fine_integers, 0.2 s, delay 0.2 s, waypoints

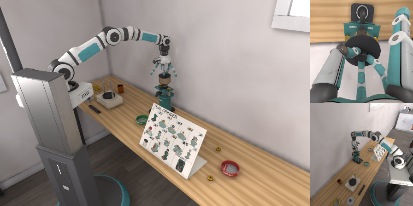R 667 -392 334, 0 0 -100, 99 15 0, 18, tips 0 -16 146, 99 -33 140, 11 15 146, -10 14 146, -90 -29 144. Base. Camera -775 -946 983, 79 35 -51, 39 -92 -4
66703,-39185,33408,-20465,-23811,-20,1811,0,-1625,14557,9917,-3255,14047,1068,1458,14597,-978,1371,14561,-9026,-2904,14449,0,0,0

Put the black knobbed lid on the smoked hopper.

66717,-39205,32933,-20467,-23813,-26,336,0,-867,14149,10019,-3297,14002,669,860,14246,-578,823,14211,-8992,-2891,14466,52,-57,2
